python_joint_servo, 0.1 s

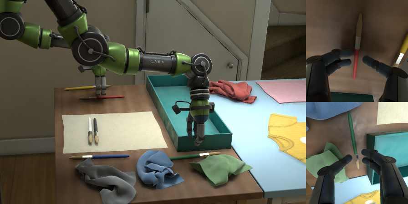R joints -3 23 59 -30 -84 -84, 602 -222 77, 0 18 -98, -2 98 18, 22, tips 0 -20 145, 12 19 146, -12 19 146. L joints 5 -17 96 -41 -80 -84, 337 313 26, 1 0 -100, -5 100 0, 23, tips 0 20 130, 12 -19 131, -12 -19 131. Torso joints 737. Base. Camera 193 -1543 788, 18 90 -39, 98 -18 4
right.servo_j([-0.057, 0.410, 1.034, -0.524, -1.473, -1.469])
right.gripper.move(0.022)
right.move_thumb(0.000, -0.020, 0.145)
right.move_index(0.012, 0.019, 0.146)
right.move_middle(-0.012, 0.019, 0.146)
left.servo_j([0.084, -0.294, 1.682, -0.707, -1.400, -1.474])
left.gripper.move(0.023)
left.move_thumb(0.000, 0.020, 0.130)
left.move_index(0.012, -0.019, 0.131)
left.move_middle(-0.012, -0.019, 0.131)
torso.move(0.737)
base.move(0.000, 0.000, 0.000)

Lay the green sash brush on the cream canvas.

right.servo_j([-0.049, 0.421, 0.989, -0.509, -1.437, -1.480])
right.gripper.move(0.023)
right.move_index(0.012, 0.018, 0.146)
left.servo_j([0.083, -0.293, 1.671, -0.709, -1.392, -1.467])
left.gripper.move(0.022)
left.move_index(0.012, -0.020, 0.130)
